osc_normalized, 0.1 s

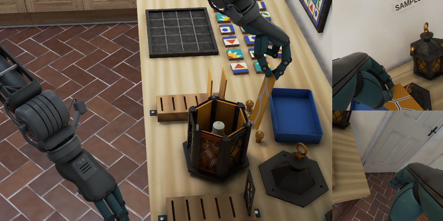R 265 -260 1005, 1 0 -100, 98 17 1, 96, tips 15 -12 123, 21 106 124, 4 106 125, -13 107 122. L 288 193 1119, 19 -15 -97, -60 -80 0, 0, tips 16 -49 121, 24 -63 125, 6 -63 125, -10 -43 56. Base. Camera 733 -499 1752, -55 47 -69, 65 76 0

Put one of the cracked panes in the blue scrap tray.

[0.000, 0.000, 0.000, 0.000, 0.000, 0.000, -1.00, 0.000, 0.000, 0.000, 0.000, 0.000, 0.000, 0.000, 0.000, 0.000, 0.000, 0.000, 0.000, 0.043, 0.136, -0.028, -0.031, -0.042, -0.014, 1.00, 0.000, 0.000, 0.000, 0.000, 0.000, 0.000, 0.000, 0.000, 0.000, 0.000, 0.000, 0.000, 0.000, 0.000, 0.000]
